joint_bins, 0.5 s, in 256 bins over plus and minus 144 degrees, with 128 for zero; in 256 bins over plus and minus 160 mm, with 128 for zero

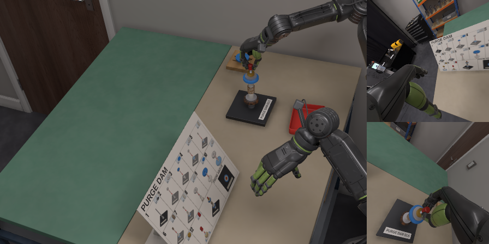R joints 17 119 -15 103 87 -65 56, 395 -561 226, 0 -1 -100, 71 -70 1, 8, tips 16 34 124, 24 58 125, 6 57 126, -10 42 56, -22 42 51. L joints 114 21 -70 81 -105 103 -125, 525 75 364, 0 0 -100, -100 0 0, 96, tips 15 12 123, 21 -106 124, 4 -106 125, -13 -107 122, -28 -104 102. Torso joints 396. Base. Camera 838 887 1459, -8 -71 -70, -97 21 -10

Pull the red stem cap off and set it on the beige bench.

122 130 136 129 130 126 132 0 127 120 132 128 131 129 128 131 130 128 129 127 128 128 128 128 128 128 128 128 128 128 255 128 128 128 128 128 128 128 128 128 128 128 128 128 128 128 128 128 128 128
